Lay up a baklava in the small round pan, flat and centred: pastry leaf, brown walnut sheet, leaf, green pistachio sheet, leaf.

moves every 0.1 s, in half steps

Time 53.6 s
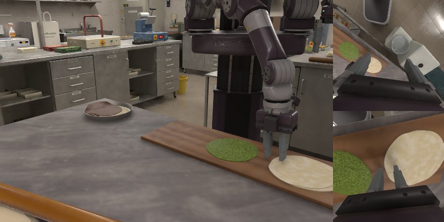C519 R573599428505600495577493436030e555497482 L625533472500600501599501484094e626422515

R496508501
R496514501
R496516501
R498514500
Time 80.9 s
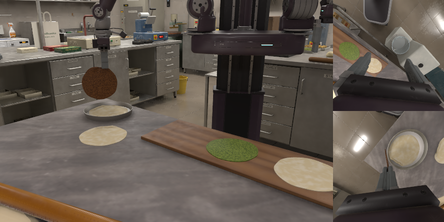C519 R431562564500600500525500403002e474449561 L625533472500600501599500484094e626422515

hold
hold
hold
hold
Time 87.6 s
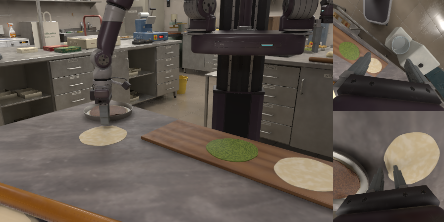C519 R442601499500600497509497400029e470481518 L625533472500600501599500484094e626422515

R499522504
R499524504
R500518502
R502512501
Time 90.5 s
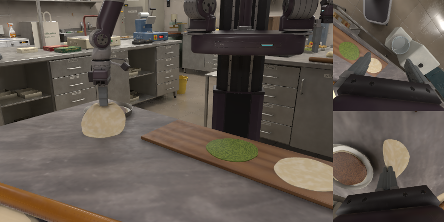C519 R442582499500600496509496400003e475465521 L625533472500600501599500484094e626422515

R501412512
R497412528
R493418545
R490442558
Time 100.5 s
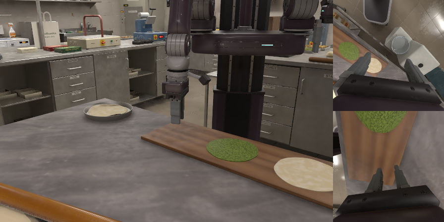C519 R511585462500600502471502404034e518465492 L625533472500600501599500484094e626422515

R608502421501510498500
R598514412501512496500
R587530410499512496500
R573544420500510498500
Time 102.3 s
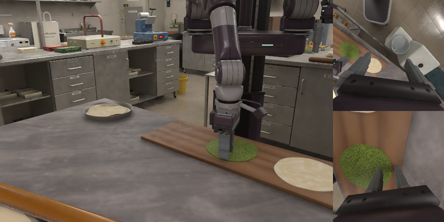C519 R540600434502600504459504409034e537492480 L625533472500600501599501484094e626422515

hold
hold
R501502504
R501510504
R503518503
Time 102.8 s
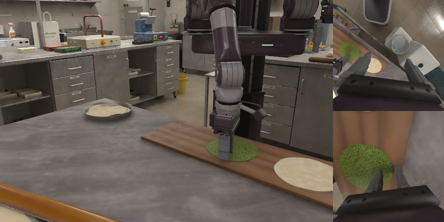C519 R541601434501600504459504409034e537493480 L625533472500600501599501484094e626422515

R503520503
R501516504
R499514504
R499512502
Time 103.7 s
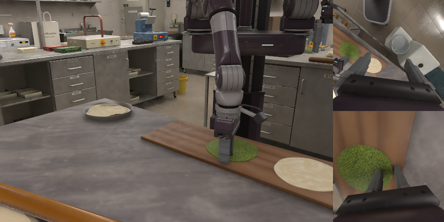C519 R541603434502600504459505409034e537495480 L625533472500600501599501484094e626422515

hold
R499506502498500500466
hold
hold
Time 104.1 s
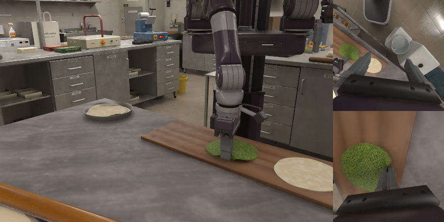C519 R541603434502600504459505409004e537495480 L625533472500600501599501484094e626422515

hold
hold
hold
R498484500
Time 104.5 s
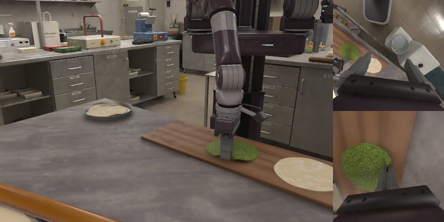C519 R541602435502600504459505409004e537495480 L625533472500600501599501484094e626422515

R498464500
R497444503
R494432510502502500500
R493418512
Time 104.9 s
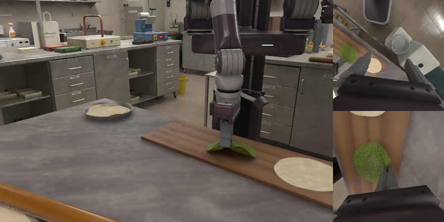C519 R540591435502600504458504409004e537485481 L625533471500600501599501484094e626422515

R491408515
R485398522500502500500
R476396535
R459406558
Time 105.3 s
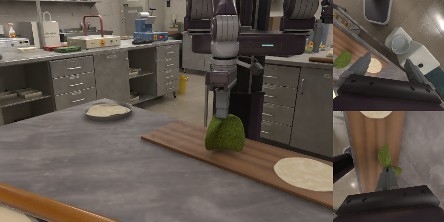C519 R538573439502600503457503410004e535466487 L625533471500600501599501484094e626422515

R440426583502502501500
R427454603
R418480611
R415494612502502501500
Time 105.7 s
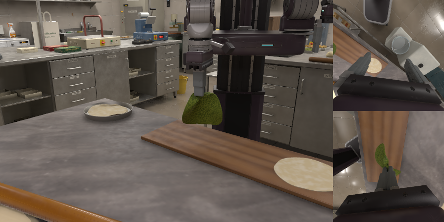C519 R521563461502600503456503410003e527450499 L625533472499600501599501484094e626422515

R409500607
R400500593502502501500
R390498579502502501500
R384498570
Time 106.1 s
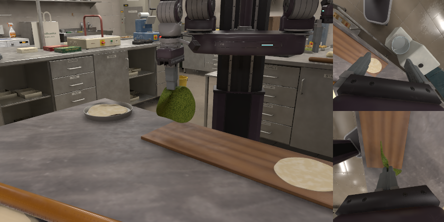C519 R501562479503600503455504411003e514445508 L625533472499600501599501484094e626422515

R383500568502502501500
R386500572
R392498579501502504500
R400498587501504504500
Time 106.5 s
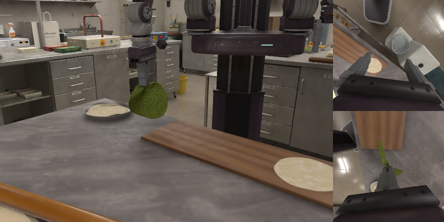C519 R478563493503600503454504412003e500444516 L625533472500600501599501484094e626422515

R408498593
R416498601
R423498606503502503500
R433498610
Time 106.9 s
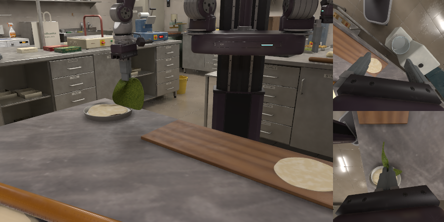C519 R461563514503600503452504412003e489444528 L625533472500600501599501484094e626422515

R444498615502502501500
R465498622502502501500
R484498626502502501500
R494498625502502501500
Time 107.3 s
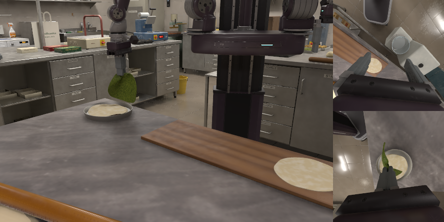C519 R454563535503600503451504413003e484443542 L625533472500600501599500484094e626422515

R498498622502502501500
R488498608
R477498590504502501500
R474498562
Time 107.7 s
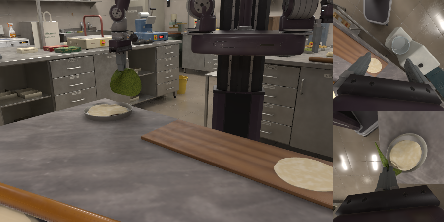C519 R451563558502600503450504413003e482443556 L625533472500600501599501484094e626422515

R481498538502502500500
R488496519
R496496509
hold
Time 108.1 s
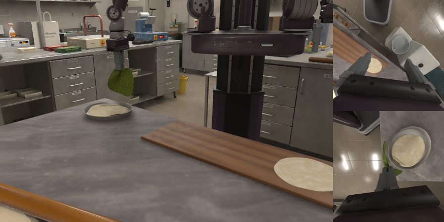C519 R448563562503600504450504414003e481444559 L625533472500600501599500484094e626422515

hold
hold
hold
hold
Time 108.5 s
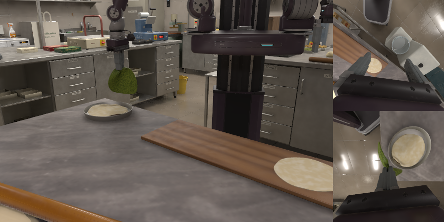C519 R448563562503600504450504414003e481444559 L625533472500600501599500484094e626422515

R504500499
R506500499
hold
hold
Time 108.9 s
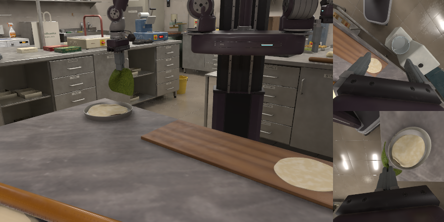C519 R448563562503600504450504414003e481444558 L625533472500600501599500484094e626422515

hold
hold
hold
hold
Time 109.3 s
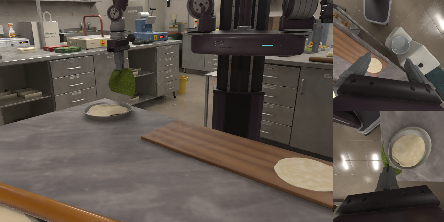C519 R448563562503600504450504414003e481444558 L625533472500600501599500484094e626422515

hold
hold
R496524491
R491552480
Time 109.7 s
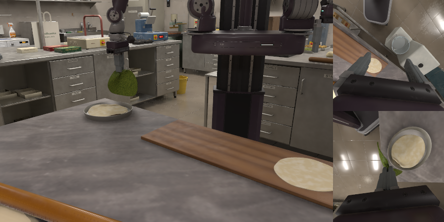C519 R448566561503600504450505414003e479446558 L625533472500600501599500484094e626422515

R484560469
R477554458
R473550449
R468550440
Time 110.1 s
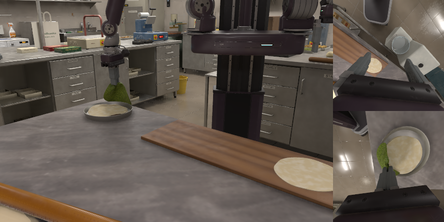C519 R443578552503600504450505414003e471456553 L625533472500600501599500484094e626422515

R465552435
R463550435
R471540450
R480530462
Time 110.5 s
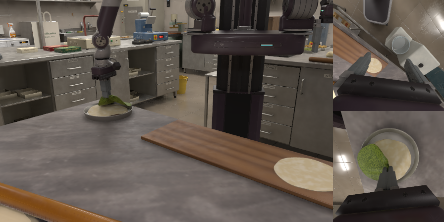C519 R436588540503600504450505414003e466468544 L625533472500600501599500484094e626422515

R481532464
R480540460
R480542462
R482538467
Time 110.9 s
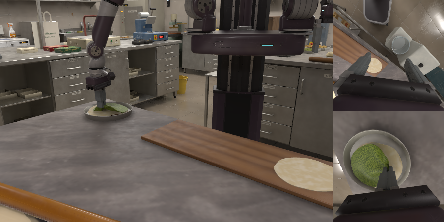C519 R431597532503600504450505414003e463477539 L625533472500600501599500484094e626422515

R488530476
R494522485
R496512491
hold
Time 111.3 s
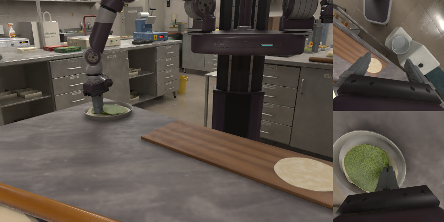C519 R429601529503600504450505414003e462483536 L625533472500600501599500484094e626422515

R500500500
hold
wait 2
R502500501500500500512
hold
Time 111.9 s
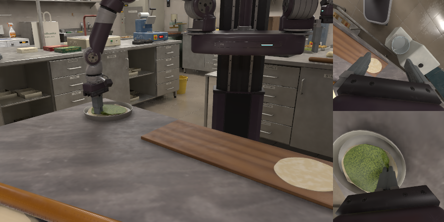C519 R429602529503600504450505414007e462484536 L625533472500600501599500484094e626422515

hold
hold
R502486500
R506464499
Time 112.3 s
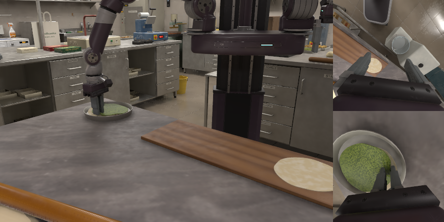C519 R429601529503600504450505414016e462483536 L625533472500600501599500484094e626422515

R520442489499496502514
R547424472498490500500
R572428451498486500500
R589452428500484498500
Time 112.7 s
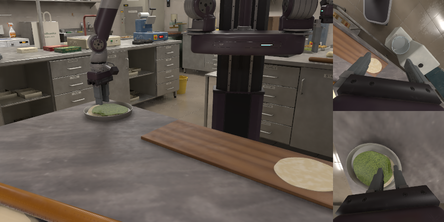C519 R437588523501600503455503411030e468468533 L625533472500600501599500484094e626422515

R593476411500482498500
R587492396498482499500
R584500390498482499500
R586500392498482499500
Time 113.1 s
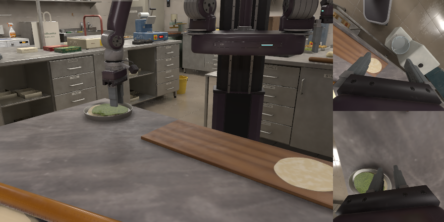C519 R455585502500600503467503406030e479464518 L625533472500600501599500484094e626422515

R594500396497482497500
R601500403495482497500
R608500411496482499500
R614500418498482499500
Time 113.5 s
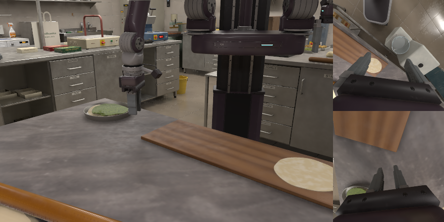C519 R475585482500600502479502402030e493464505 L625533472500600501599500484094e626422515

R619500425498482499500
R624500434498482499500
R629500445497482497500
R630500453495482497500
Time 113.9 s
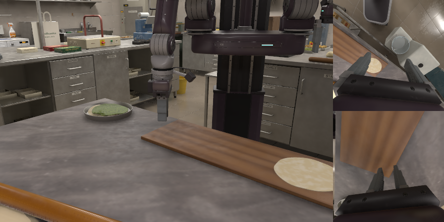C519 R499585468500600501492501400030e510464495 L625533472500600501599500484094e626422515

R635500462495482497500
R637500470498482499500
R638500474500482498500
R637500470498482499500
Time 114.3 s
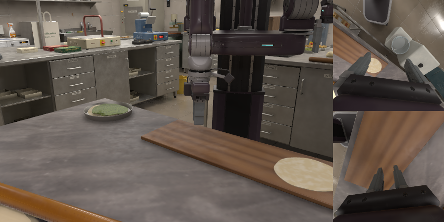C519 R527586461499600500504500400030e529465491 L625533472500600501599500484094e626422515

R632500461497482497500
R627500448497482497500
R622502436497482497500
R619504431498480499500
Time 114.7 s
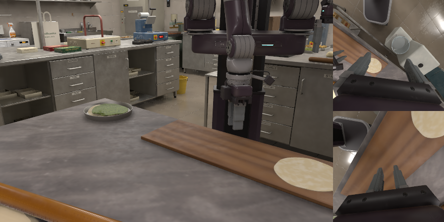C519 R553586450500600498517498401030e546470489 L625533472500600501599500484094e626422515

R615512432498482499500
R610528436497482497500
R593544444497484497500
R574552457498486499500
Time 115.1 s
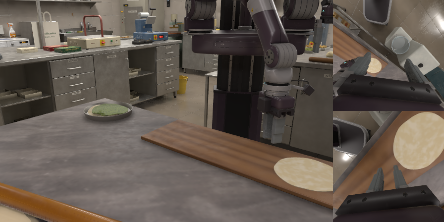C519 R575592436500600498529498404030e558486485 L625533472500600501599500484094e626422515

R552546470498490499500
R531534482498492499500
R516520490
R507510496
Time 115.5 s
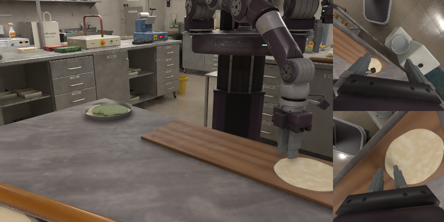C519 R583599431500600498534498406030e562500484 L625533471500600501599501484094e626422516

hold
R500500502
hold
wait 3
R495498503
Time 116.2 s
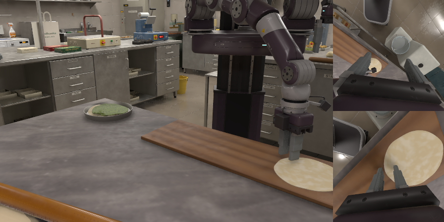C519 R583600431501600497535497406030e562501485 L625533472500600501599501484094e626422515

hold
hold
hold
R499500502
R499508502500498498500
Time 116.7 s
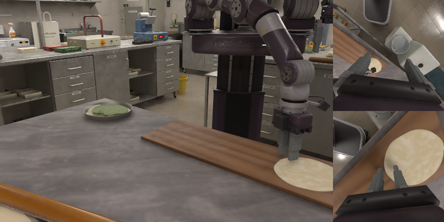C519 R583600431501600497535497406030e562501484 L625533472500600501599501484094e626422515

R499514502
R497518503
R499518502
R499512502
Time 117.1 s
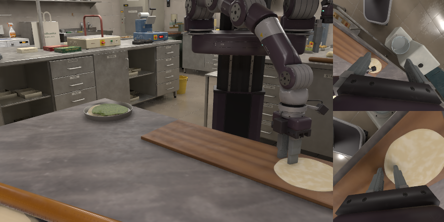C519 R583603431501600497535497407030e562504484 L625533472500600501599501484094e626422515

hold
R499510502
R499508502
hold
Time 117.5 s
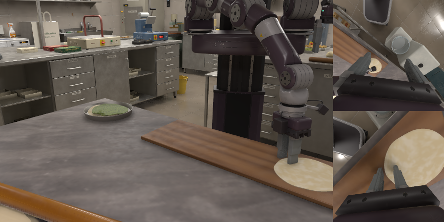C519 R583603431501600497535497407030e562504484 L625533472500600501599501484094e626422515

hold
hold
R499508502500500500470
hold
hold
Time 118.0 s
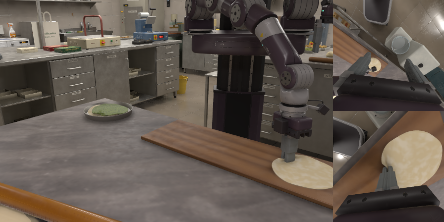C519 R583603430501600496535496407003e562504484 L625533472500600501599501484094e626422515

hold
hold
hold
hold
hold
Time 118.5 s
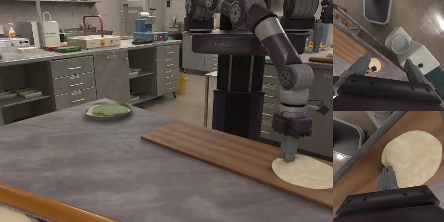C519 R583603430501600496536496407003e562504484 L625533472500600501599501484094e626422515

hold
R497484505
R496466507
R496444507500496500500
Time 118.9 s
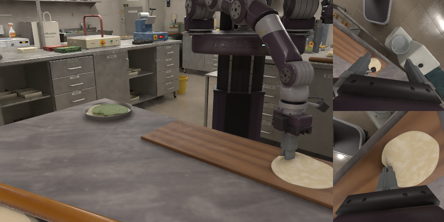C519 R583600431501600496536496407003e562500484 L625533471500600501599501484094e626422515

R494434510500492500500
R492422510500488500500
R491414513502484500500
R487404514502482501500
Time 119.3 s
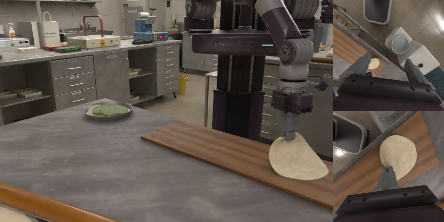C519 R582585432502600496543495410003e561484486 L625533472500600501599501484094e626422515

R482400517502480501500
R467398531500478502500
R449404550500476502500
R425430572502476501500
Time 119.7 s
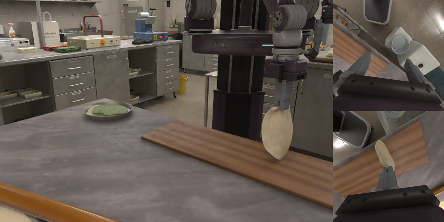C519 R576565438502600496556495418003e556463492 L625533471499600501599501484094e626422515

R408458585502474501500
R401482591502474501500
R400494593502474501500
R400500593502474501500
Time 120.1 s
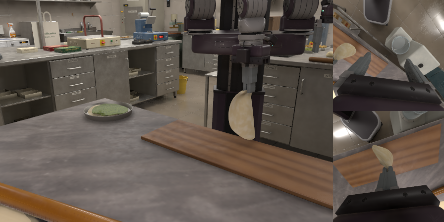C519 R556559456503600497570495429003e545448502 L625533472499600501599501484094e626422515

R399500589500474502500
R393500576501476504500
R385500560501476504500
R376500541502474501500
